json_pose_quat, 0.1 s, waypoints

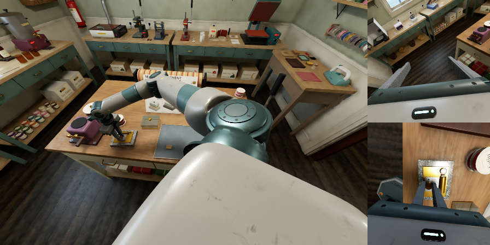R 681 -224 67, 0 0 -100, 41 -91 0, 22. L 412 507 556, 81 4 -58, -7 -99 -16, 128. Base. Head -59 51. Camera 94 -63 770, 32 -54 -78, -86 -51 0
{"right": {"position": [0.681, -0.224, 0.067], "rotation": [0.001, -0.978, -0.208, 0.000], "gripper": 0.022}, "left": {"position": [0.412, 0.507, 0.556], "rotation": [0.054, -0.888, 0.066, -0.452], "gripper": 0.128}, "base": [0.000, 0.000, 0.000], "head": [-1.033, 0.892]}

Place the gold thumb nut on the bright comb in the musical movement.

{"right": {"position": [0.679, -0.224, 0.066], "rotation": [0.001, -0.994, 0.106, 0.000], "gripper": 0.013}, "left": {"position": [0.412, 0.506, 0.556], "rotation": [0.055, -0.888, 0.066, -0.453]}, "head": [-1.031, 0.893]}
